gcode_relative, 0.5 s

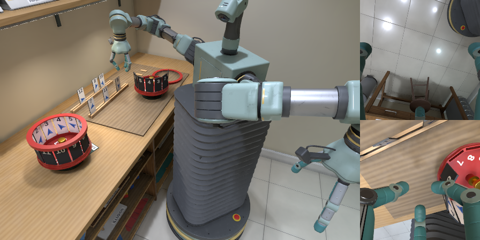R 355 -443 228, 1 -2 -100, -99 13 -1, 38, tips 0 -27 146, 24 14 146, -24 14 146. L 164 587 339, 0 0 -100, 0 -100 0, 142, tips 0 82 147, 71 -41 147, -71 -41 147. Base. Camera 587 713 759, -36 -71 -61, -90 43 3

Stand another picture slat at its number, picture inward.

T1 G91 G1 X126.7 Y39.7 Z-28.1 A0.7 B0.4 C-21.6 S38.6
T2 G91 G1 X0.0 Y0.6 Z-0.3
